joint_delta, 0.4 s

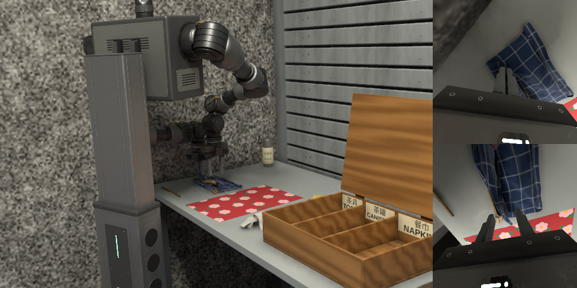R joints 65 -3 -110 78 -67 -20 108, 409 1 81, -1 -1 -100, 89 -46 0, 44. L joints 11 -2 -19 81 2 -89 27, 481 138 38, 6 1 -100, 17 -99 0, 2. Torso joints 944. Base. Camera -1256 -1229 639, 79 58 -21, 58 -81 -6

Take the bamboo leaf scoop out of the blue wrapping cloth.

R478479486463522492473478 L500500500500500500500498 B500500500
